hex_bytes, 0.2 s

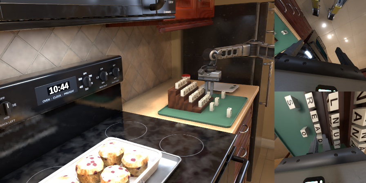R 374 407 1240, 0 100 0, -83 0 56, 15. L 547 194 785, 0 100 0, 25 0 -97, 110. Camera 470, -2 29 96, 100 6 0

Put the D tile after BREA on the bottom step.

8007FF868800800800FFF800800800800800800000
